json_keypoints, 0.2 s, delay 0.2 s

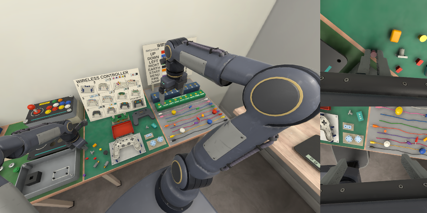R 338 -345 1124, 0 0 -100, 0 -100 0, 110. L 545 141 821, 0 0 -100, -92 -40 0, 12. Base. Camera 36 -47 1528, 53 -40 -75, -60 -80 0
{"right": {"points": [338.5, -345.1, 1244.3, 338.4, -280.0, 1124.3, 338.3, -410.0, 1124.2]}, "left": {"points": [544.9, 141.5, 941.2, 530.2, 134.7, 821.3, 559.4, 147.3, 821.2]}, "base": [0.0, 0.0, 0.000]}

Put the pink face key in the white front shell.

{"right": {"points": [338.4, -345.3, 1244.2, 338.4, -280.2, 1124.3, 338.3, -410.2, 1124.1]}, "left": {"points": [543.9, 140.4, 948.4, 530.8, 134.7, 828.4, 557.3, 146.0, 828.4]}}
